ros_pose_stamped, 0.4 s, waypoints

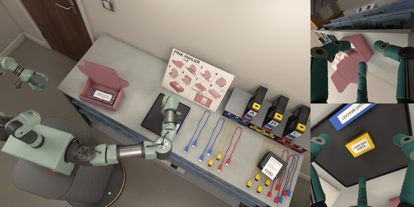R 458 -521 72, 0 0 -100, -33 94 0, 123, tips 0 -69 146, 60 34 147, -60 35 147. L 393 303 159, -4 -71 -70, 4 70 -71, 50, tips 0 33 147, 28 -16 146, -28 -16 146. Base. Camera -84 -607 1492, 39 13 -91, 30 -95 0
right_pose: {position: {x: 0.4583, y: -0.5208, z: 0.0720}, orientation: {x: 0.166, y: -0.986, z: 0.000, w: 0.002}}
right_gripper: {position: 0.1228}
right_thumb: {thumb_x: 0.0000, thumb_y: -0.0694, thumb_z: 0.1463}
right_index: {index_x: 0.0599, index_y: 0.0345, index_z: 0.1467}
right_middle: {middle_x: -0.0600, middle_y: 0.0353, middle_z: 0.1469}
left_pose: {position: {x: 0.3929, y: 0.3033, z: 0.1585}, orientation: {x: -0.025, y: -0.922, z: 0.387, w: 0.009}}
left_gripper: {position: 0.0497}
left_thumb: {thumb_x: 0.0000, thumb_y: 0.0333, thumb_z: 0.1465}
left_index: {index_x: 0.0283, index_y: -0.0163, index_z: 0.1462}
left_middle: {middle_x: -0.0283, middle_y: -0.0162, middle_z: 0.1462}
base: {forward: 0.0000, left: 0.0000, turn_left: 0.000}

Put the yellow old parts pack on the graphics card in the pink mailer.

right_pose: {position: {x: 0.4584, y: -0.5207, z: 0.0615}, orientation: {x: 0.168, y: -0.986, z: 0.001, w: 0.002}}
right_gripper: {position: 0.0975}
right_thumb: {thumb_x: 0.0000, thumb_y: -0.0563, thumb_z: 0.1464}
right_index: {index_x: 0.0470, index_y: 0.0268, index_z: 0.1468}
right_middle: {middle_x: -0.0480, middle_y: 0.0276, middle_z: 0.1469}
left_pose: {position: {x: 0.3929, y: 0.3032, z: 0.1586}, orientation: {x: -0.027, y: -0.921, z: 0.387, w: 0.010}}
left_gripper: {position: 0.0494}
left_thumb: {thumb_x: 0.0000, thumb_y: 0.0333, thumb_z: 0.1467}
left_index: {index_x: 0.0285, index_y: -0.0166, index_z: 0.1463}
left_middle: {middle_x: -0.0285, middle_y: -0.0165, middle_z: 0.1463}
base: {forward: 0.0002, left: 0.0006, turn_left: 0.000}
